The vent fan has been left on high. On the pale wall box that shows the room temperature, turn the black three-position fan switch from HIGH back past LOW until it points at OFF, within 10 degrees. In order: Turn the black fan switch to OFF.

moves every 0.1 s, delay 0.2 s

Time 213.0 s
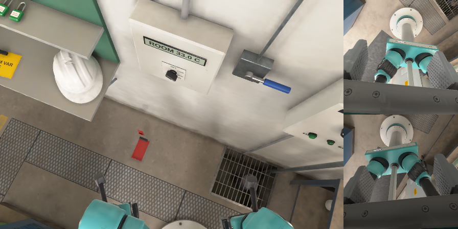C575 R551686225500600500599500517094 L466699228500600499598500518094

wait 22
R499501501501500500466
R495504509504499497500
R490507518507498494500
R483512529511496491500
R479515536514496490500
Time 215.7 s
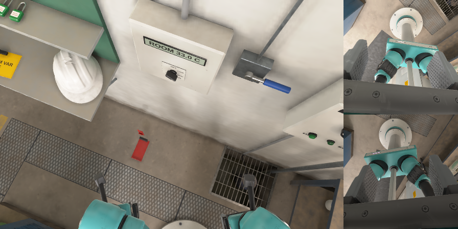C575 R549687228503600504598496518076 L466699229500600499598500518094

R475517542515496489500
R474518544516495489500
R472518546516495489500
R473517547516495489500
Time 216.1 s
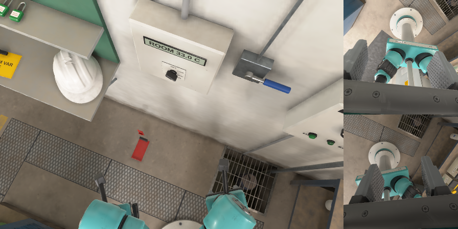C575 R540694244517595525595477521060 L465699229500600499598500518094

R472518548516495489500
R474517546516496489500
R473518546516496489500
R473517546516495489500
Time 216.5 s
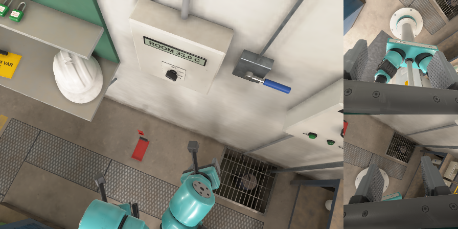C575 R528701265530583547588457520060 L466699228500600500598500518094

R473517548516495489500
R474516549516495489500
R475516548516495489500
R475516548516495489500
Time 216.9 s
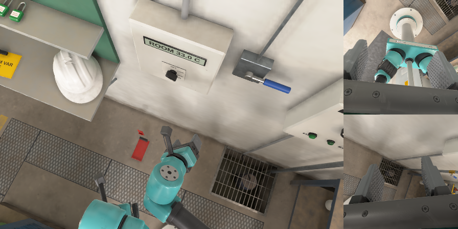C575 R516708285538564566578439514060 L466699228500600500598500518094

R475516550516495489500
R477514549516495489500
R479513550516495489500
R481513551516495489500
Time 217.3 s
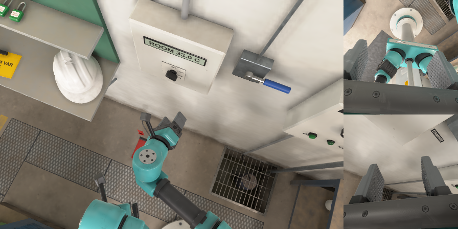C575 R506715306542541581566425504060 L466699228500600500598500518094

R486510546516495489500
R492507540516495489500
R498503531513496491500
R501502523510497494500
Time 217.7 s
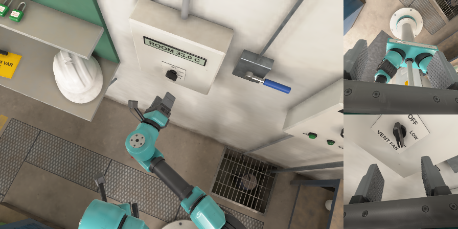C575 R498719326541514590552416489060 L466699228500600500598500518094

R502499511506498497500
R501500504
hold
hold
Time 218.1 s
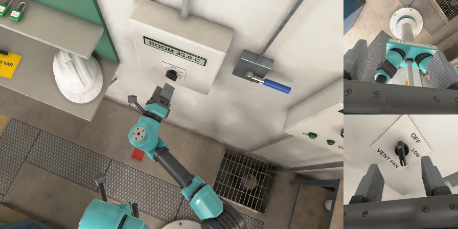C575 R498720334538500593546413481060 L466699228500600499598500518094

hold
R504500507500500500492
R508500514500500500480
R510501518
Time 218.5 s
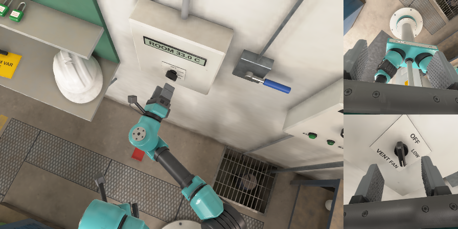C575 R499720334538500593546413481060 L466699228500600499598500518094

R509499518500500500481
R508500518
R506500515500500500489
R504500511
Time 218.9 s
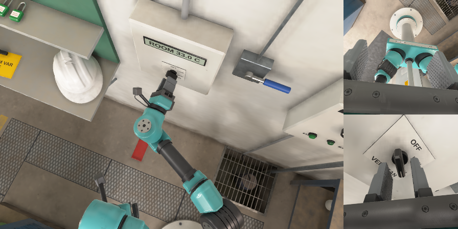C575 R503720342538500593546413481029 L466699228500600500598500518094

R503500507
R502500503
hold
hold
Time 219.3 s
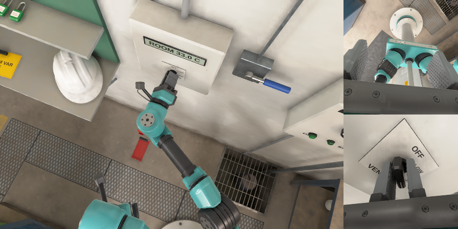C575 R504720346538500593546413481020 L466699228500600500598500518094

R500500500500500500480
hold
hold
hold
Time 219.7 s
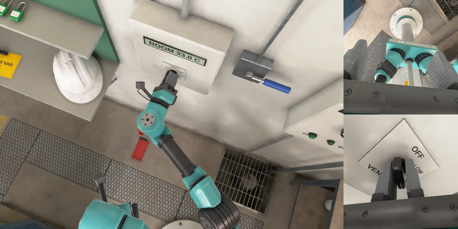C575 R505720347538500593546413481014 L466699229500600499598500518094

R500499500
hold
hold
R500499500497500493500
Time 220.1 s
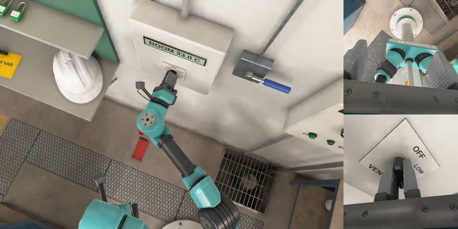C575 R504720347538500593546413481011 L466699229500600499598500518094

R500499500494500484500
R500499500490500475500
R500499500487500467500
R500499500484500460500
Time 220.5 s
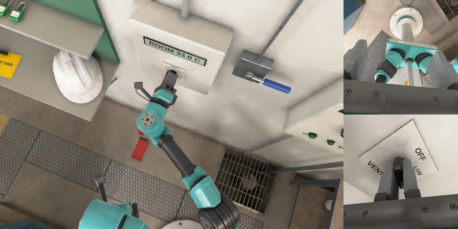C575 R504720347538500593532406487011 L466699229500600499598500518094

R500499500483500456500
R500499500481500453500
R500499500481500452500
R500499500481500453500
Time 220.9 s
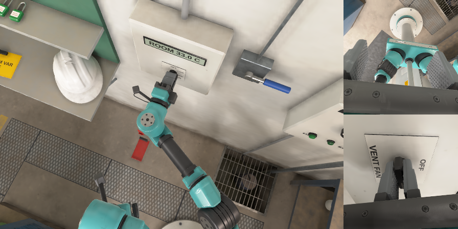C575 R504720347538500593471405511011 L466699229500600499598500518094

R500499500481500454500
R500499500483500457500
R500499500484500462500
R500499500488500471500
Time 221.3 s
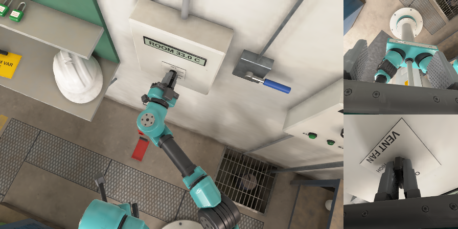C575 R504720347537499593419452532011 L466699229500600499598500518094

R500500500491500479500
R501500500494500487500
R501500500496500493500
R500500500498500497500
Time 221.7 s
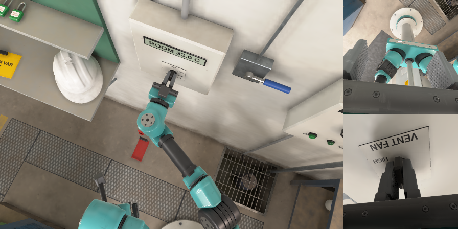C575 R504720347537499593407494537011 L466699229500600499598500518094

hold
R500500500499500500500
hold
hold
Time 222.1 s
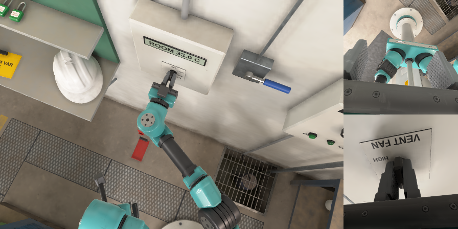C575 R504720347537499593407498537011 L466699229500600499598500518094

R501500500499500500513
hold
hold
R499500500
